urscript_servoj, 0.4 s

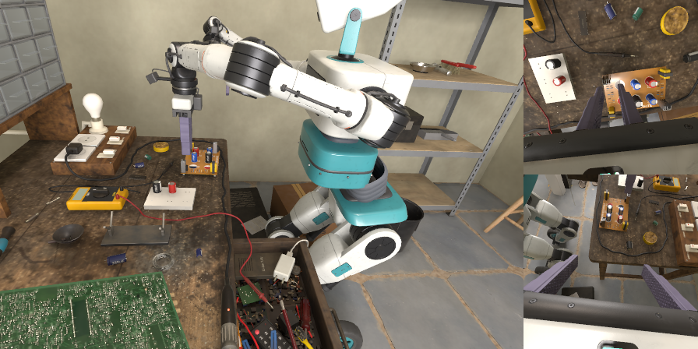R joints 66 65 -38 87 -66 103 -61, 454 -315 167, 2 62 -79, 100 -3 0, 128. L joints 109 10 -106 77 111 -83 62, 498 21 87, 0 0 -100, -1 -100 0, 28. Torso joints 212. Base. Camera 384 824 486, -12 -85 -51, -99 9 9
servoj([1.1472, 1.1367, -0.6664, 1.5103, -1.1442, 1.8045, -1.0602]) # right
rq_move(0) # right
servoj([1.9094, 0.1801, -1.8463, 1.3394, 1.9440, -1.4476, 1.0771]) # left
rq_move(198) # left
set_torso([0.212])
set_base([0.000, 0.000, 0.0000])

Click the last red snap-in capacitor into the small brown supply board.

servoj([1.1430, 1.1382, -0.6670, 1.5123, -1.1451, 1.8012, -1.0626]) # right
servoj([1.8950, 0.4206, -1.8847, 1.4244, 1.8924, -1.4469, 0.9253]) # left
set_torso([0.214])
set_base([0.000, 0.000, -0.0002])
